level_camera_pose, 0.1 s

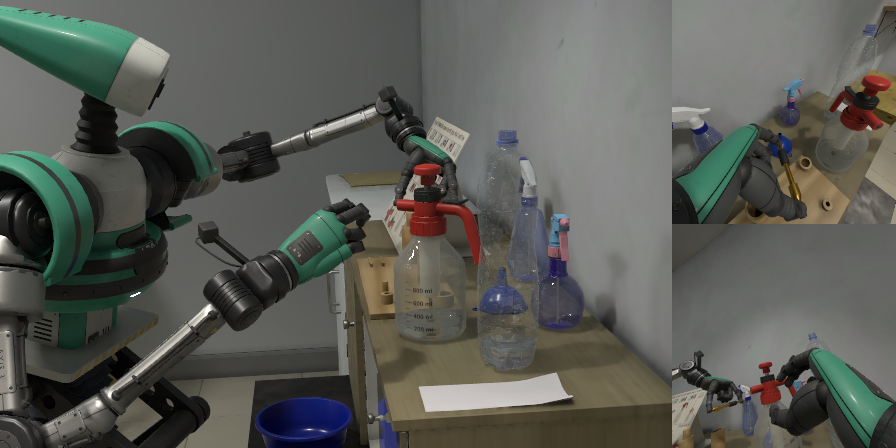R 0 270 1225, 45 16 88, 67 -71 -21, 33, tips 15 22 124, 23 70 125, 6 70 125, -10 41 65, -21 39 59. L 147 294 1527, -27 81 -52, -92 -6 38, 60, tips 15 3 124, 15 -99 125, 6 -45 63, -10 -43 56, -22 -42 51. Base. Camera 1331, -1 21 98, 100 5 0
R500568556545516588567429479033t500500500i500500500m500500500r500500500l500500500 L537573632473581448408494538060t500500500i500500500m500500500r500500500l500500500 B500500500

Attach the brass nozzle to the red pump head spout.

R502567569547519586557419486036t500499501i500502500m500502500r500500501l500500501 L531573631466574442411496546045t500486501i500512502
